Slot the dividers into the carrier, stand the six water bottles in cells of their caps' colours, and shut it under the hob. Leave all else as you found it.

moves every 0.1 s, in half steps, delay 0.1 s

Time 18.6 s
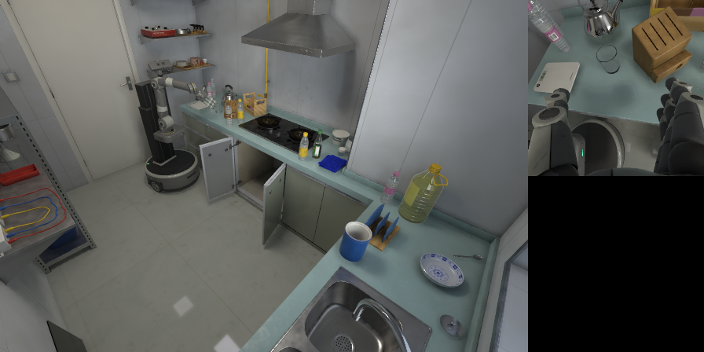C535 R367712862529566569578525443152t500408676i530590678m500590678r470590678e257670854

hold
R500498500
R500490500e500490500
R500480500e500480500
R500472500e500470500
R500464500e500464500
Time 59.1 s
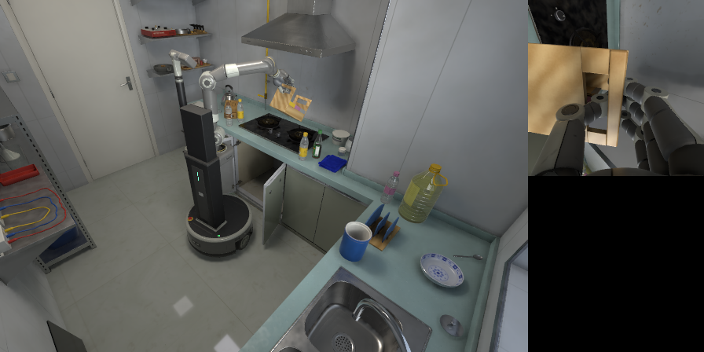C535 R544629704555565552547424545000t500490674i530496675m500507679r470493673e409609656

B435497541
B437498538
B441498535
B446498534
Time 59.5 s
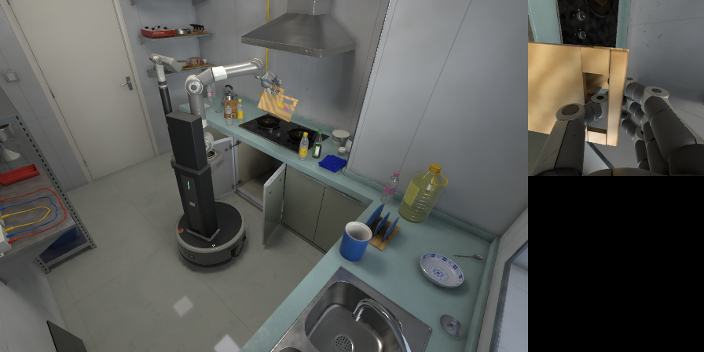C535 R522629695548565559541424550000t500490674i530496675m500507679r470494673e394609632

B452498530
B460499524
B469499518
B478499514
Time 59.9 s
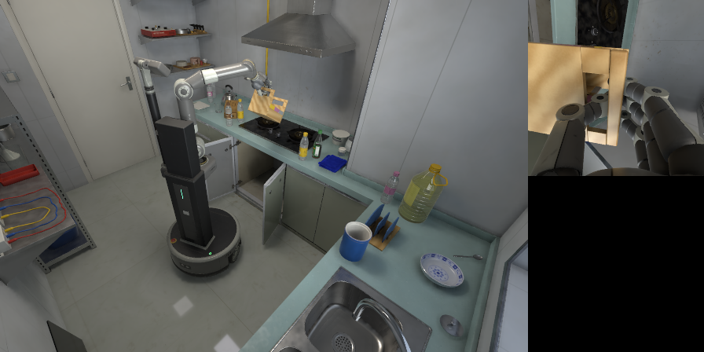C535 R507629687542565563537424554000t500490674i530496675m500507679r470494673e386609614

R500498500 B488500507
R500498500 B496500502
B498500504
B497500509
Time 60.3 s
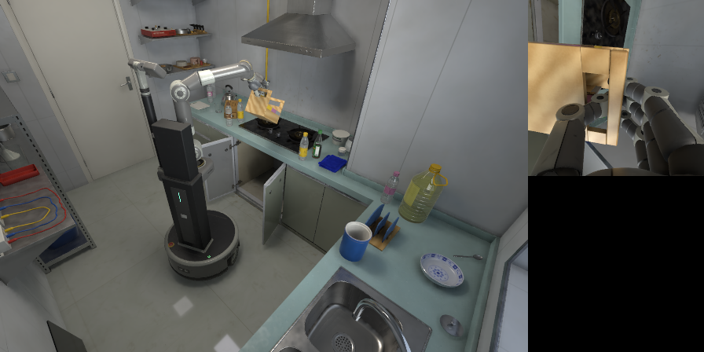C535 R504630685541565564536424555000t500490674i530496675m500507679r470494673e385609611

B494500513
B491499517
B489499521
B487499523
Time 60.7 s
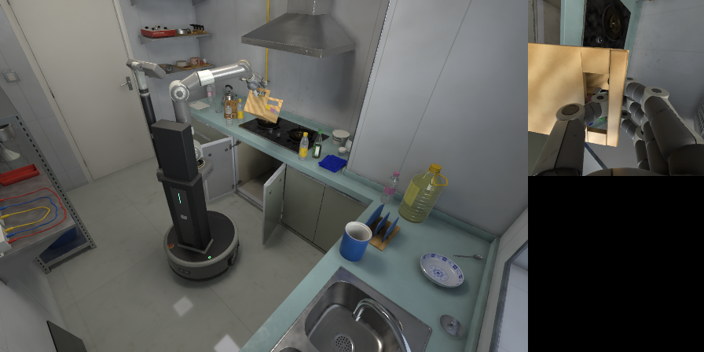C535 R500630687539565565534424556000t500490674i530496675m500507679r470494673e384609609

B485499526
B482499531
R498496499 B480499535
Rr500498500 B479499537
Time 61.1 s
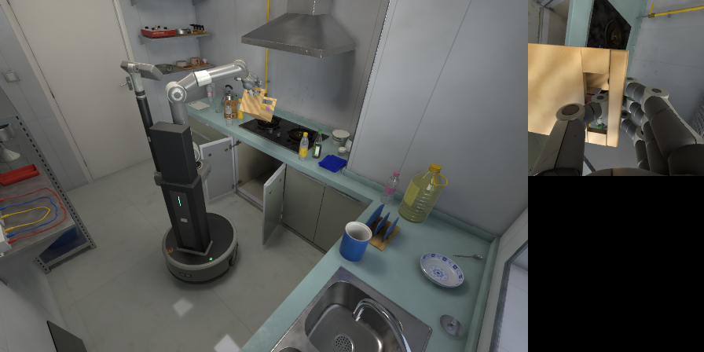C535 R490630691533565568529424559000t500490674i530496675m500507679r470494673e381609602

B477499540
Rr500498499 B475499545
B473498549
B471498552
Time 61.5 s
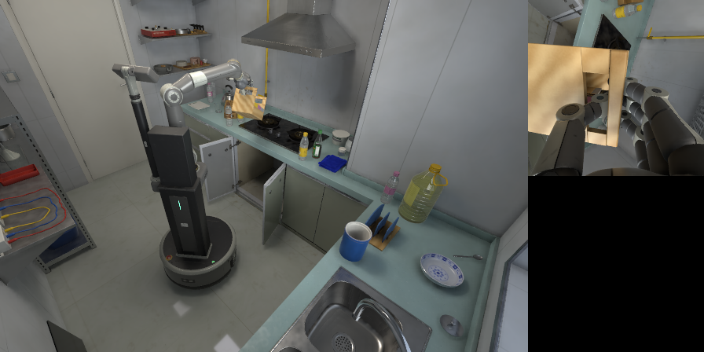C535 R474630694524565572521424562000t500490674i530496675m500507679r470494674e377609592

B469498554
B467498557
R499496498 B466498560
B465498563
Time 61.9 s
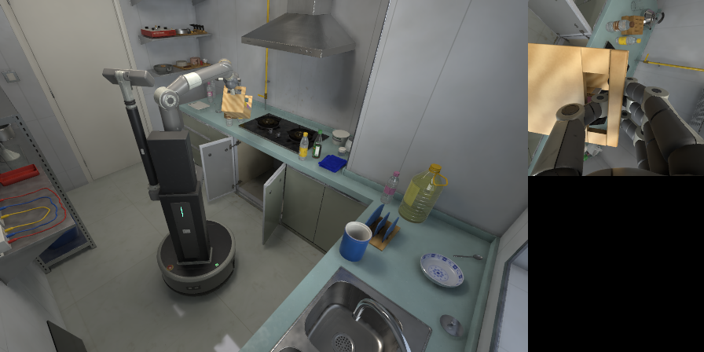C535 R450629694509565575508424565000t500490674i530496675m500507679r470494673e375609573

B464497567
Ri500498500 B462497570
R499498498 B461497570
Ri500498499 B460497572
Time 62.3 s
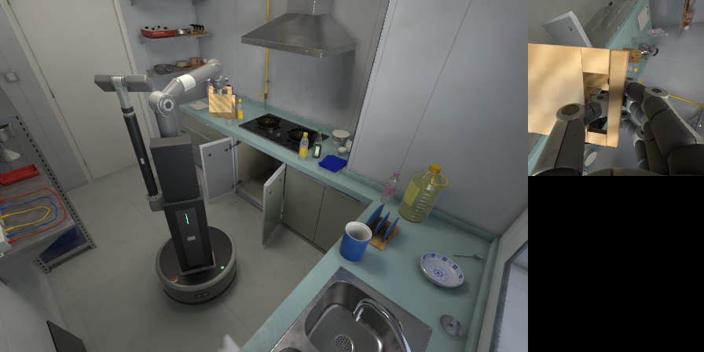C535 R424629690493565575494424565000t500490674i530496675m500507679r470494673e377609555

B459497575
B457496577
B456496579
B456496578
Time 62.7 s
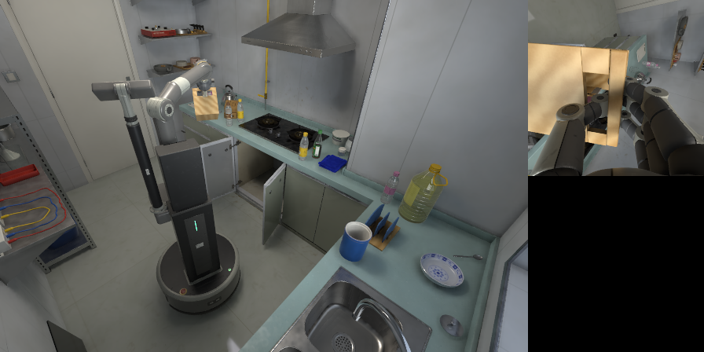C535 R396630678475565571478424562000t500490674i530496675m500507679r470494673e384609535

B456496578
B455496580
B455496580
B455496581
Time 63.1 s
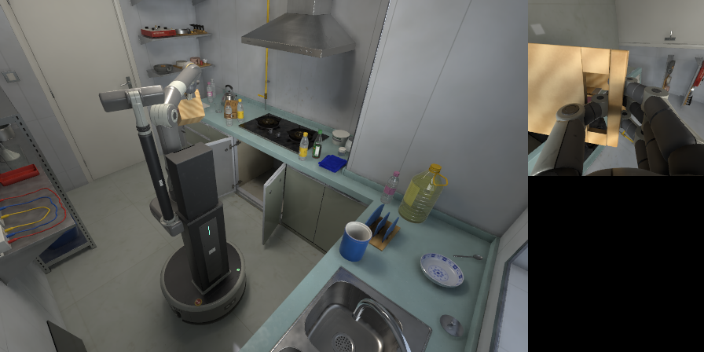C535 R374630661459565564465424555000t500490674i530496675m500507679r470494673e392609521

B455496581
B454496581
B454496580
B454496580
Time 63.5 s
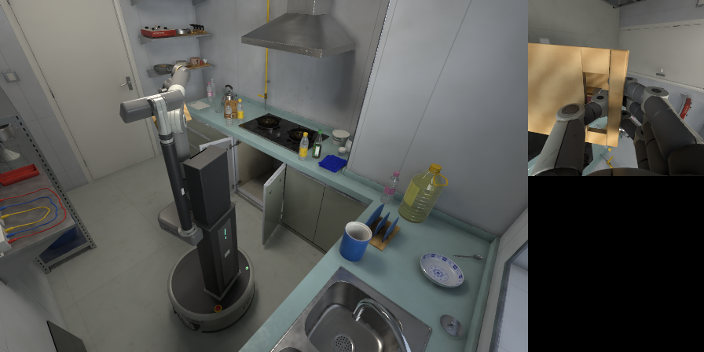C535 R352630632442565549450424542000t500490674i530496675m500507679r470494673e413609502

B455496580
B455496579
B456496577
B456496576
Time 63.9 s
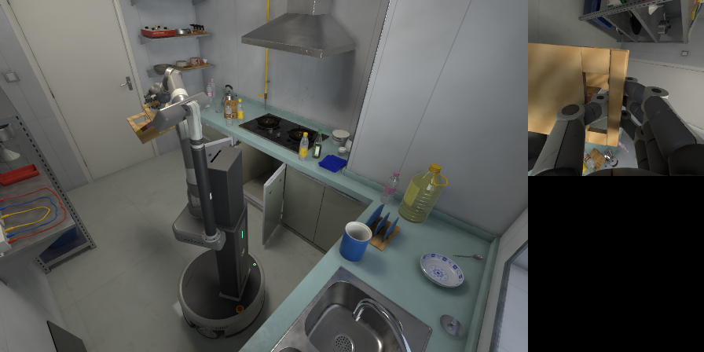C535 R340630602431565532441424528000t500490674i530496675m500507679r470494673e433609493

B457496575
B458496573
B458497571
B459497568
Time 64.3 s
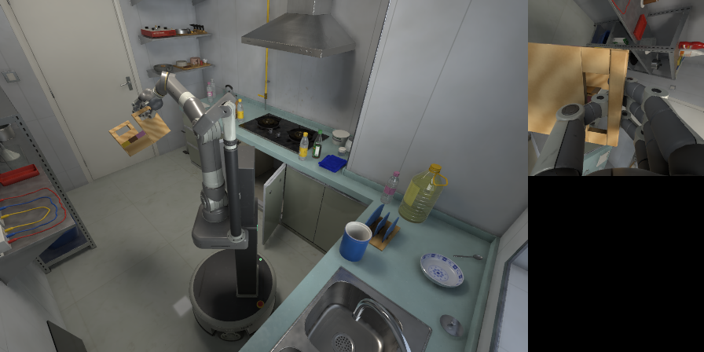C535 R336630571425565514436424512000t500490674i530496675m500507679r470494673e453609489

B461497568
B462497566
B463497562
B465498559
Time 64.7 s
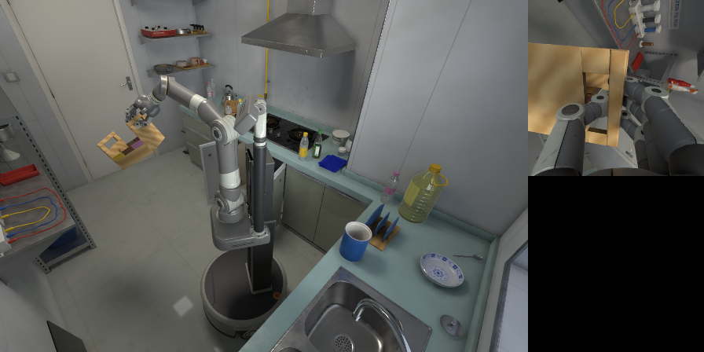C535 R339630546424565499435424499000t500490674i530496675m500507679r470494673e468609489

R501496502 B466498557
B467498555
Rt500522487 B469498552
B471498549
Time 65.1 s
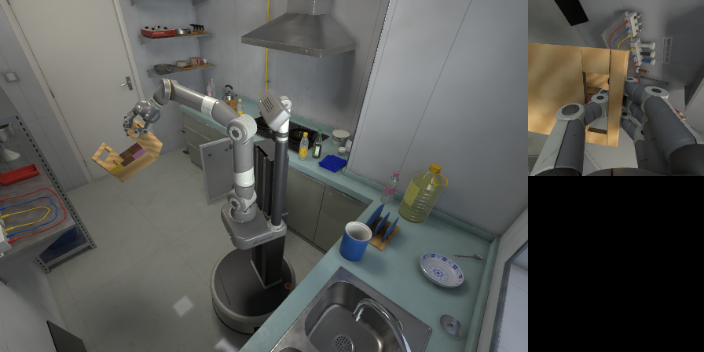C535 R348629521426565482437424485000t500490674i530496675m500507679r470494673e488609494

B473499546
B474499542
B476499540
B478499536
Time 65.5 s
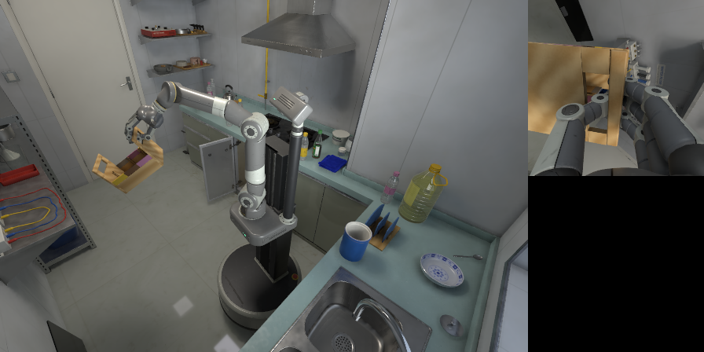C535 R358629504430565470440424475000t500490674i530496675m500507679r470494673e499609499

B480499533
R501498502 B482500530
B484500527
B486500525
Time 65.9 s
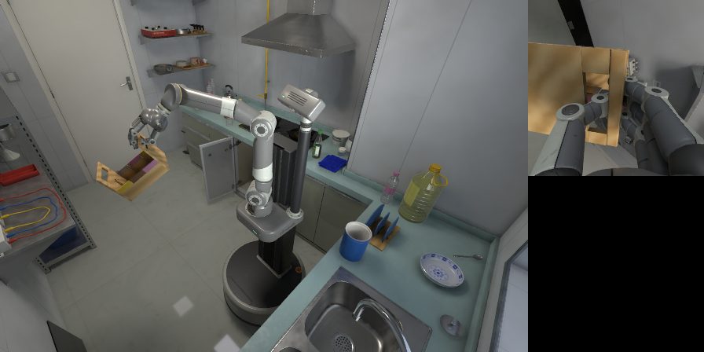C535 R365629495433565464443424469000t500490674i530496675m500507679r470494673e505609503

B488500522
B490500518
R499496502 B492500515
B494500512
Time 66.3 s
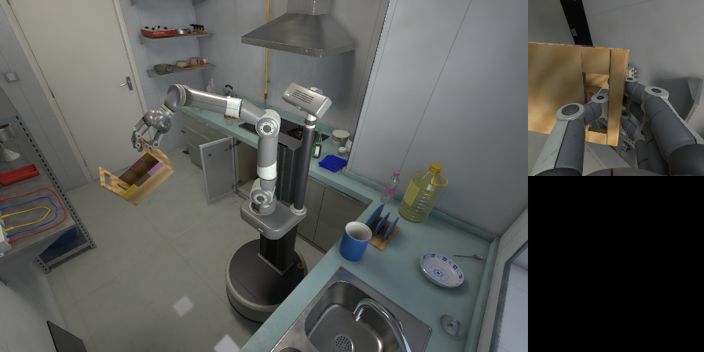C535 R371630489436565459445424465000t500490674i530496675m500507679r470494673e510609507

B497500508
R502498501
B500500507
B500500515
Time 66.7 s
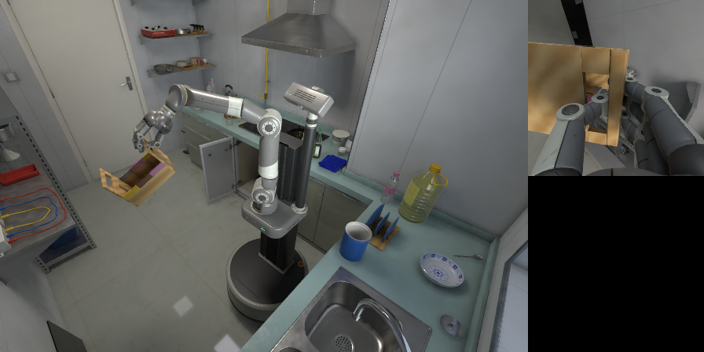C535 R372629488437565458445424464000t500490674i530496675m500507679r470494673e511609508

B500500524
R503496497 B500500532
B500500539
B500500546
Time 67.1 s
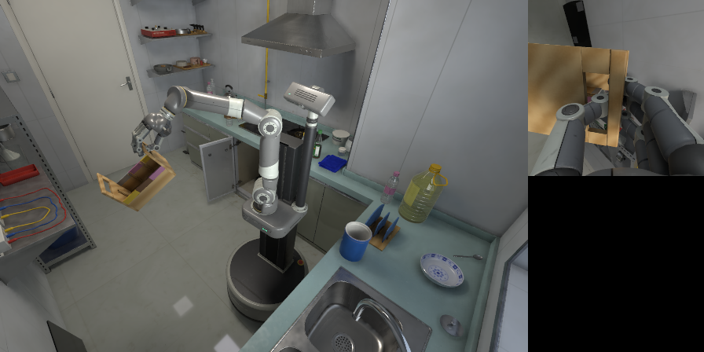C535 R376629476440565453449424460000t500490674i530496675m500507679r470494673e513609507

B501500553
B501500559
R501498498 B500500564
B500500569
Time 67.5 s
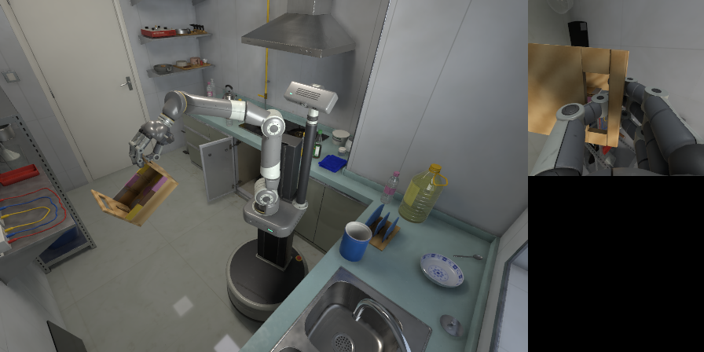C535 R383629456448565445455424453000t500490674i530496675m500507679r470494673e514609507

B500500573
B500500576
R504496501 B501500579
B501500580
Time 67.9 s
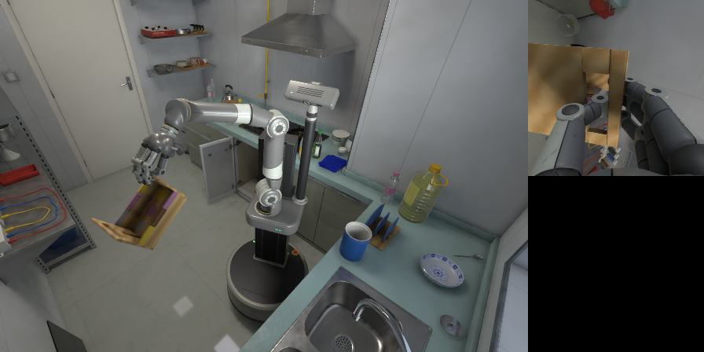C535 R401630427462565435467424444000t500490674i530496675m500507679r470494673e517609506

B500500580
B500500579
B501500577
B501500575
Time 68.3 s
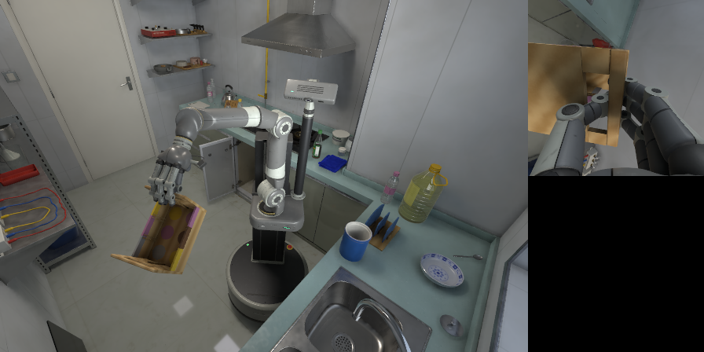C535 R428629401479565427482424438000t500490674i530496675m500507679r470494673e521609507

B500500572
B500500567
B500500561
R498498501 B501500555
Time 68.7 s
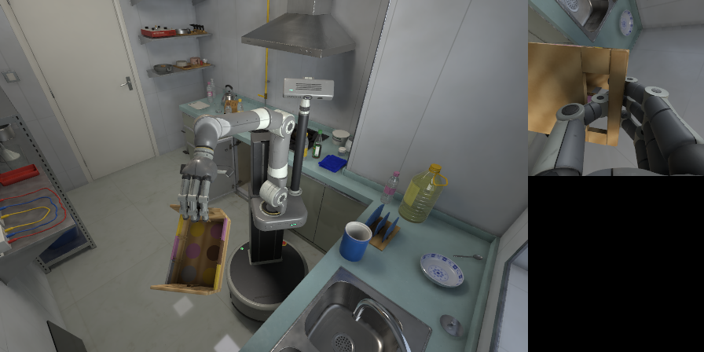C535 R460629383498565424498424435000t500490674i530496675m500507679r470494673e525609508

B501500549
B500500543
B500500535
B500500526
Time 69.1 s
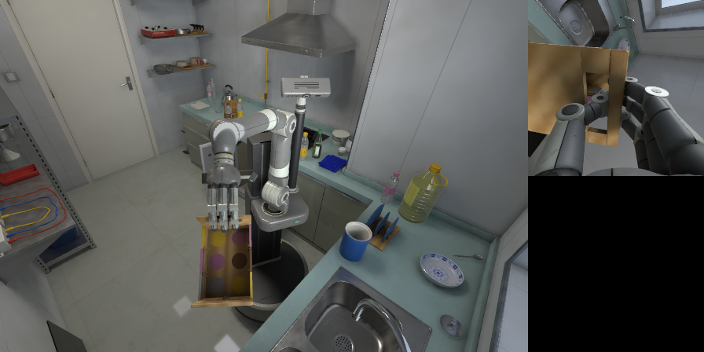C535 R479630376508565425506424435000t500490674i530496675m500507679r470494673e526609509

Rr500497499 B500500518
R498496501 B500500509
R497496503
hold
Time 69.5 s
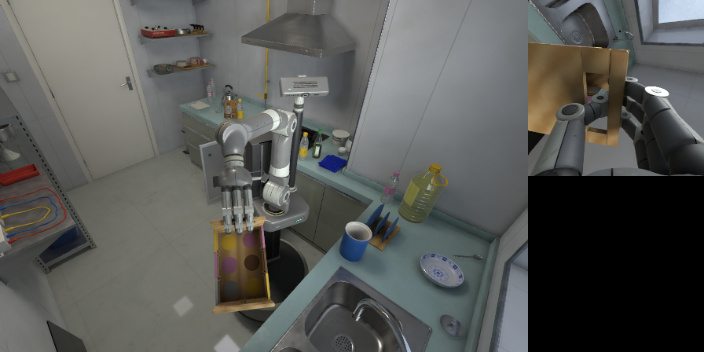C535 R487629375512565425510424436000t500490674i530496675m500507679r470494674e526609510

hold
hold
hold
R499502502
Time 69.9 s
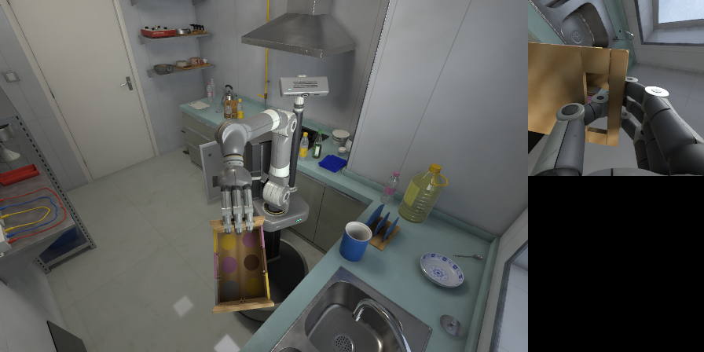C535 R487629375512565425510424436000t500490674i530496675m500507679r470494674e526609510

R499512502e500516500
R499524502e500530500
R500532500e500538500
R500538500i500499500e500540500
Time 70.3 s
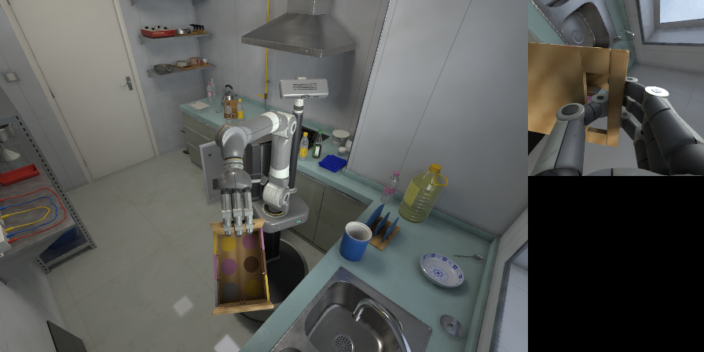C535 R487633375512565425510424436000t500490674i530496675m500507679r470494674e526613510

R501548502e501542502
R501548502e501542502
R501540502i500498499e501542502
R499536502i500497499e500540500
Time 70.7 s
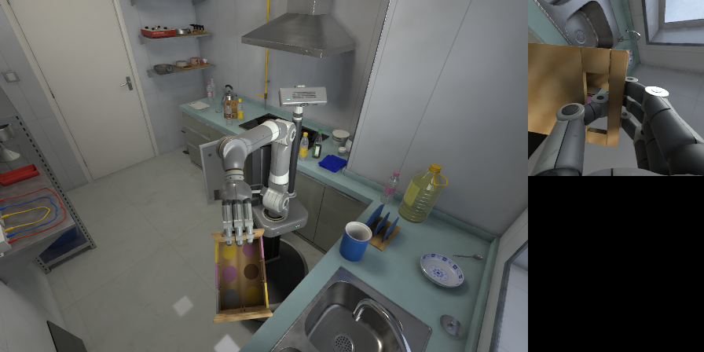C535 R487645375512565425510424436000t500490674i530496675m500507679r470494674e527624510

R499538502e500540500
R499538502e500540500
R499534502e500540500
R499536502e500540500
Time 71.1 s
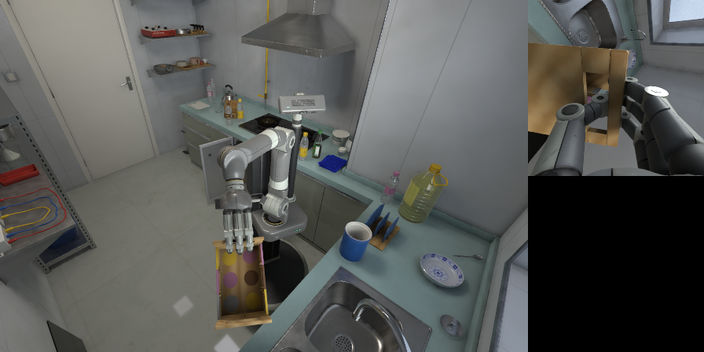C535 R487654375512565425510424436000t500490674i530496676m500507679r470494674e527633510

R499538502t500521488e500540500
R500536500e500540500
R502534501e500540500
R501536502e500540500
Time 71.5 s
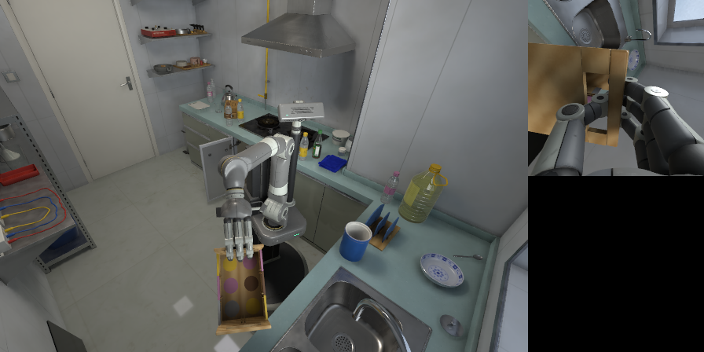C535 R487663375512565425510424436000t500490674i530496676m500507679r470494674e526642510

R499538502e500540500
R499536502e500540500
R499538502e500540500
R501538502e500540500
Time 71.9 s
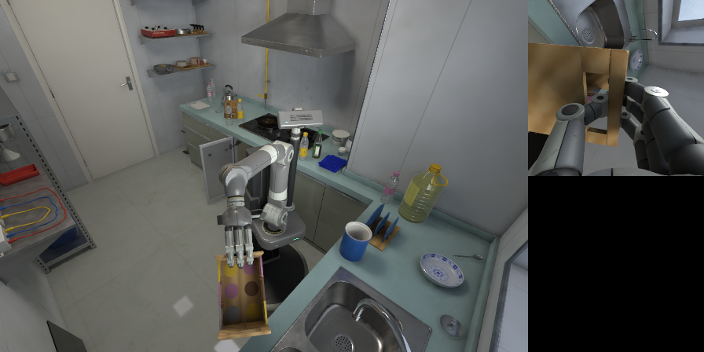C535 R487671375512565425510424436000t500490674i530496676m500507679r470494674e526649510

R499536502i500497498e500540500
R499532502e500540500
R499526502e499540498
R502516501i500498499r500497498e499530498
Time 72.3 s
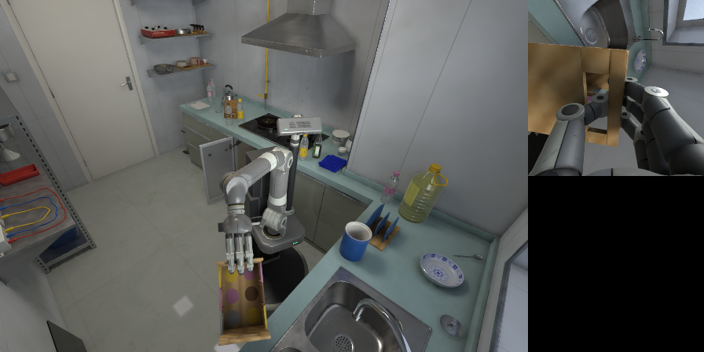C535 R487680375512565425510424436000t500490674i530496675m500507679r470494674e526658510

R502506501
hold
hold
hold
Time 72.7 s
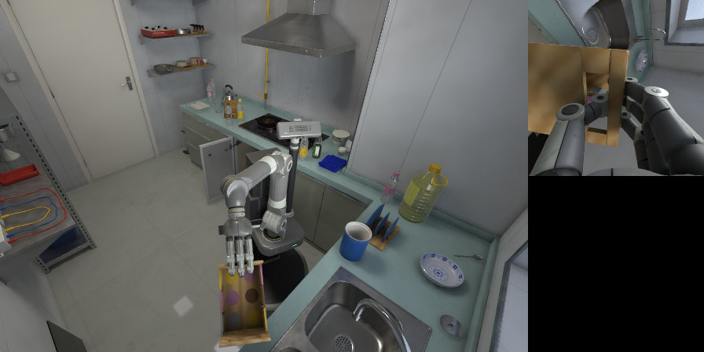C535 R487682375512565425510424436000t500490674i530496675m500507679r470493673e526662510

R499498502r500498499
R498498501
R484504504500506500500
R465514507502516501500
R440526513506526500500
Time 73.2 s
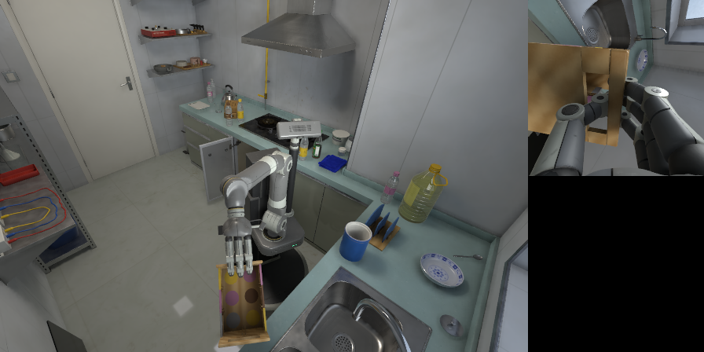C535 R484683375509566425508424435000t500490674i530496675m500507679r470493673e526662510

R422540513508532500500
R414560509508536500500
R417576506511536499500
R428590499511532499500
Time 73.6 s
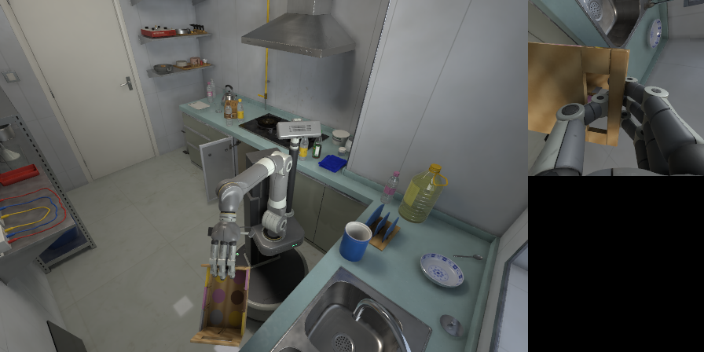C535 R467695377492570429490429430000t500490674i530496675m500507679r470493673e525662507

R439600489509528498500
R450606484509524498500
R455608481509520498500
R460608479509516498500
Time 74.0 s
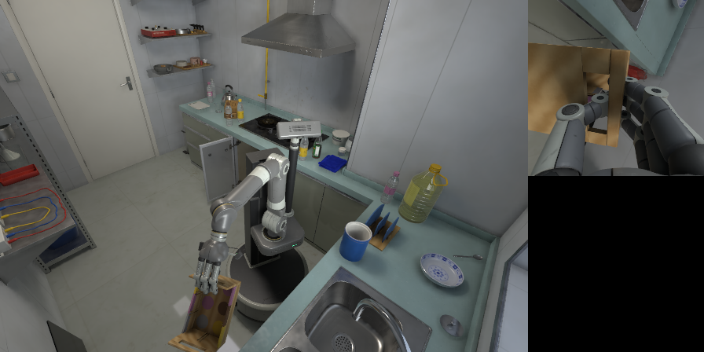C535 R453718375480576438475435429000t500490674i530496675m500507679r470493673e519662500

R465612478509516498500
R469614479507516498500
R468612481505514497500
R471614486505512497500
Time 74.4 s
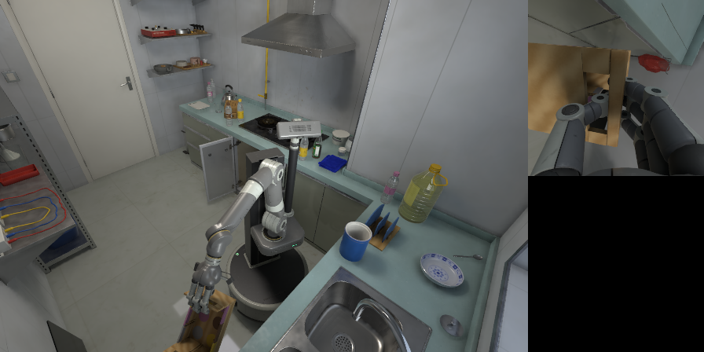C535 R445744370475580445465440428000t500490674i530496675m500507679r470493673e511664488

R472616488502512499500
R475616493502512501500
R475616499500510500500
R479618507498510499500e463526452
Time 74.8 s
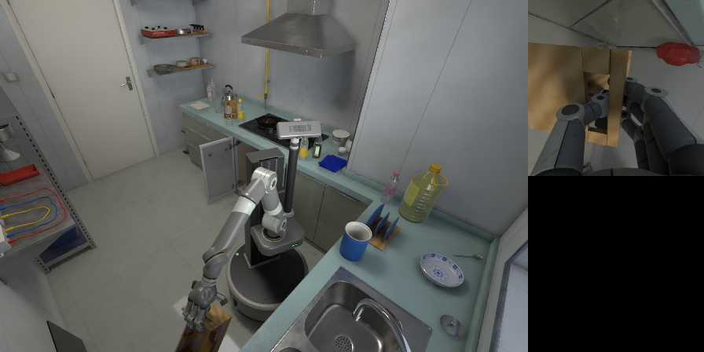C535 R439767368471581449458442430000t500490674i530496675m500507679r470493673e505668479

R479618517498510501500e465526455
R480614526496508505500
R480612534495506505500
R482612543492504506500
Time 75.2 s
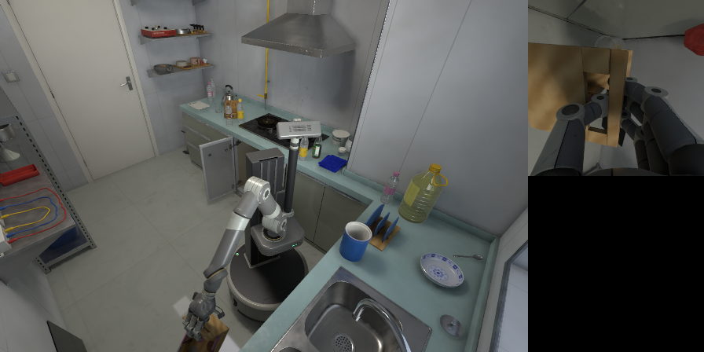C535 R433796371466580450454439435000t500490673i530496675m500507679r470493673e496675466

R480610550490504506500
R480608557490502507500
R479606561490498507500
R480602565490496507500
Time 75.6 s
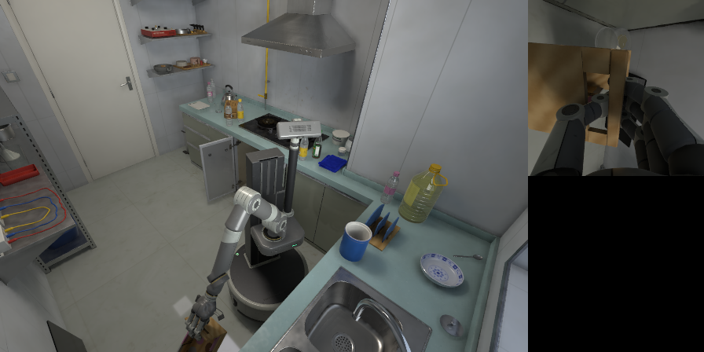C535 R428821382461574445456433441000t500490673i530496675m500507679r470493673e482685459

R479598569490496507500
R479600567490494507500
R479600567490492506500
R480602565490492506500
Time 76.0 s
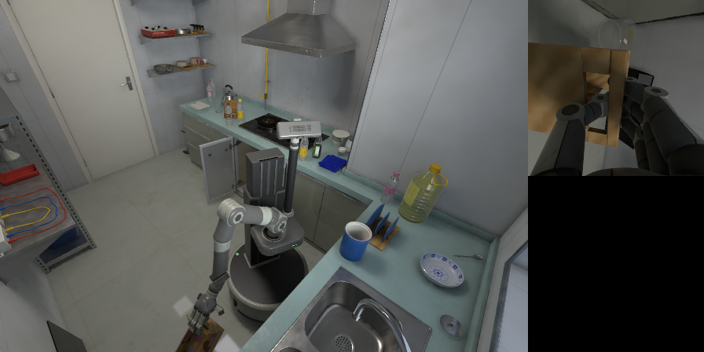C535 R423841395460568439461427444000t500490673i530496675m500507679r470493673e467698456

R483602562492492506500
R486602550493494504500
R489596539493496502500e437610518
R493578525497496503500e456588515
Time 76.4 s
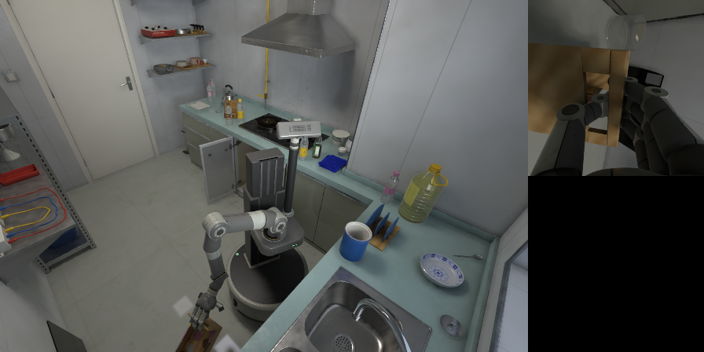C535 R419867409461562432466422447000t500490673i530496675m500507679r470493673e444728459

R498554514
R500528506
hold
hold
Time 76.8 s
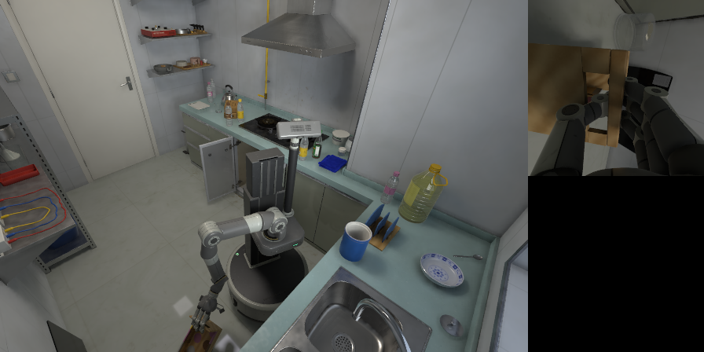C535 R418878411462561431468421447000t500490674i530496675m500507679r470493673e441737460

R500496500
R500498500498500499500
R497506503498494501500
R494516507497486503500
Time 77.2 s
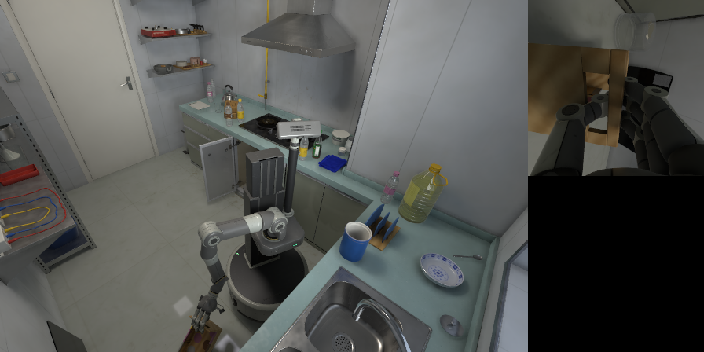C535 R418878411462561431468421448000t500490673i530496675m500507679r470493673e441738460

R489526509495476503500
R485534510493470502500
R486540513493470504500
R489540511493470504500
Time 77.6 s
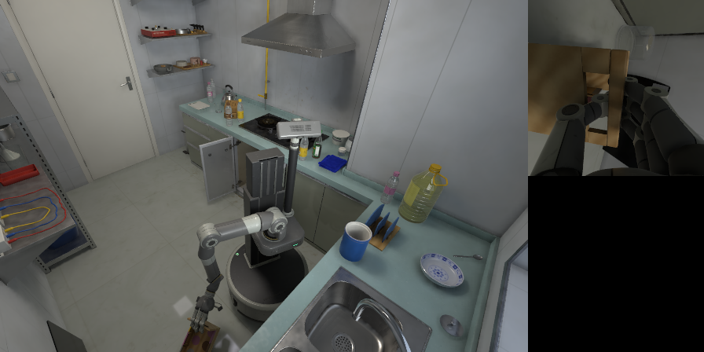C535 R416884413472559424478419446000t500490673i530496675m500507679r470493673e437745463

R490536506495476503500
R491532502498484501500i500497498
R495528496498490501500
R497528495i500497499
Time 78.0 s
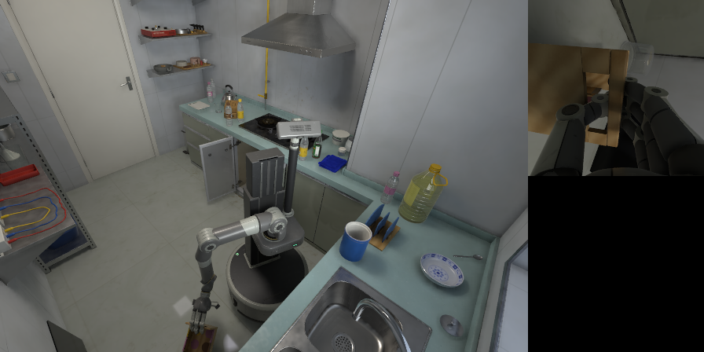C535 R414893414486555418490417445000t500490673i530496675m500507679r470493673e435757466

R501528504i500498499
R503526518
R505528533
R509530544
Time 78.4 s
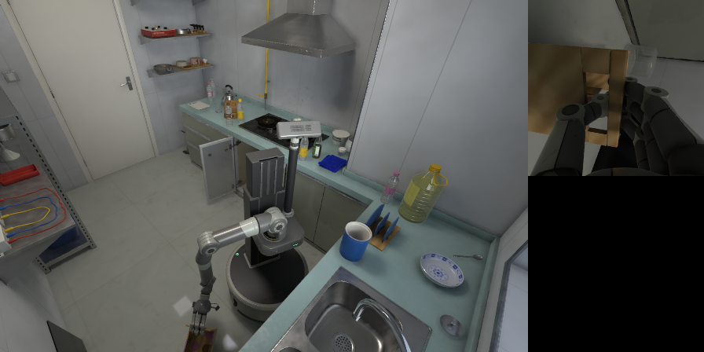C535 R414900415487555417491417446000t500490673i530496675m500507679r470493673e435764467

R510536546
R509538544
R509540544i500496498
R508538540t500517491
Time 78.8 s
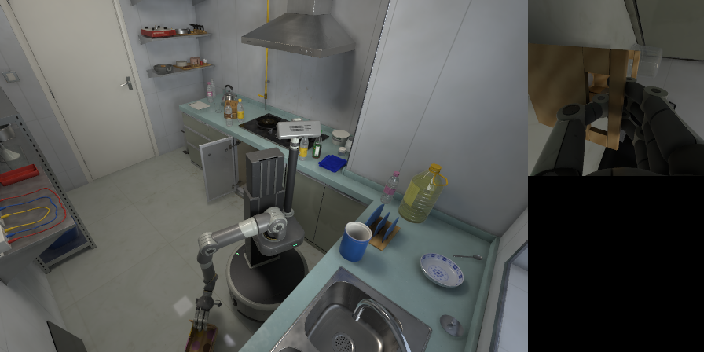C535 R416909426487555417491416446000t500492673i530494674m500508679r470492672e433774475

R505534533m500481492
R504526524
R504522522
R505522520t500518490
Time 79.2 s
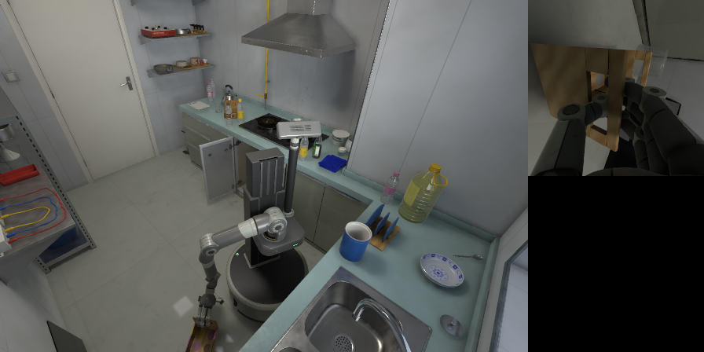C535 R417916432487554417491416446000t500492673i530491672m500508679r470491672e433780478

R503520519
R503518519
R503510513
hold
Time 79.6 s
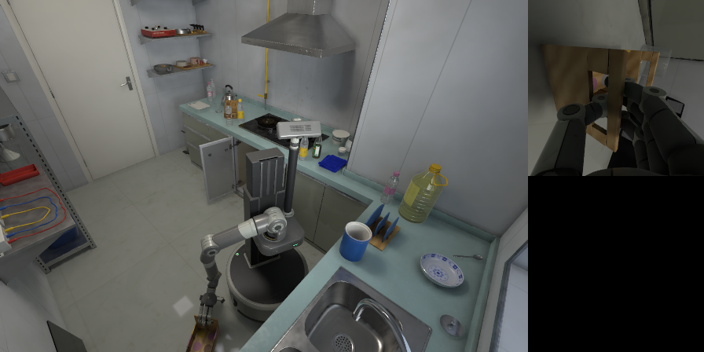C535 R418921436487554417491416446000t500492673i530491672m500508679r470491672e433785481

Rt500514493i500501501m500484494r500501501
R500500500t500508495i500504502m500487495r500504502
Rt500504497i500506503m500490496r500505503
R500498500t500501498i500508503m500493497r500507503
R499494502t500499500i500511503m500499498r500510503
